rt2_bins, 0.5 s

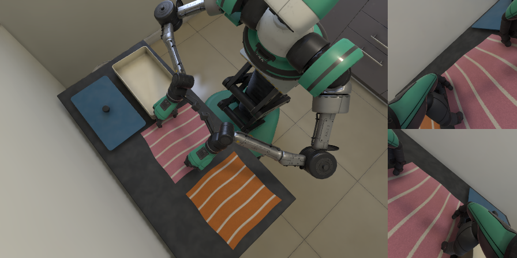R 523 -93 15, 0 0 -100, 100 -2 0, 40, tips 15 9 125, 15 84 125, 6 44 74, -10 40 66, -21 39 60. L 534 114 15, 0 -1 -100, -100 9 0, 38, tips 15 -11 124, 15 -83 125, 6 -44 74, -10 -40 66, -21 -39 59. Base. Camera 675 260 936, -22 -26 -94, -78 63 1

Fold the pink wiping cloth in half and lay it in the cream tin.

0 123 128 128 128 128 128 237 128 140 127 129 116 127 128 128 126 128 128 126 129 128 126 123 128 127 128 128 128 245 128 117 127 129 140 126 128 128 125 128 128 125 128 127 125 128 128 128
